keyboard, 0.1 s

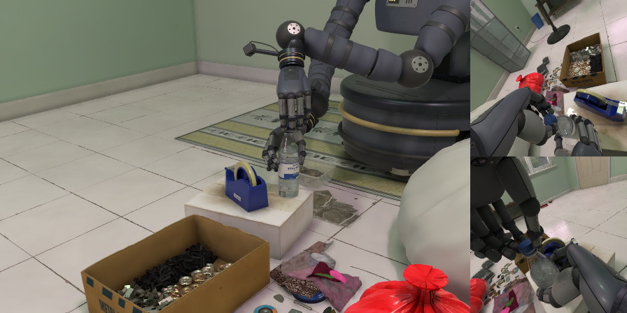R 111 440 1104, 5 53 -85, -100 -1 -7, 43, tips 15 16 124, 21 73 125, 5 76 125, -12 73 122, -28 89 109. L 108 348 1105, 1 100 0, 8 0 100, 18, tips 17 -31 124, 21 -63 125, 4 -64 126, -13 -59 122, -28 -61 110. Camera 622, -2 36 93, 100 4 0

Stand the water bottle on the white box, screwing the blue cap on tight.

R> x15 L> d1 e10 x15 thumb 0 -1 -1 index 0 1 0 middle 0 1 0
